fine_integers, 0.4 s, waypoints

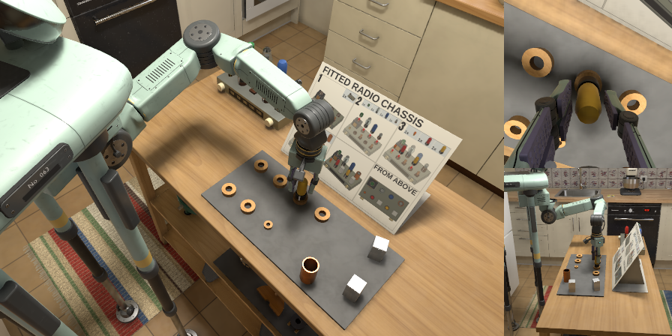R 444 -443 77, 0 0 -100, 6 -100 0, 39. Base. Camera -177 -581 908, 57 27 -77, 42 -91 0
44449,-44288,7680,-31400,-903,-72,3894,0,0,0

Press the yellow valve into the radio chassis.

44465,-44273,7685,-31408,-903,-67,1592,-3,-2,0
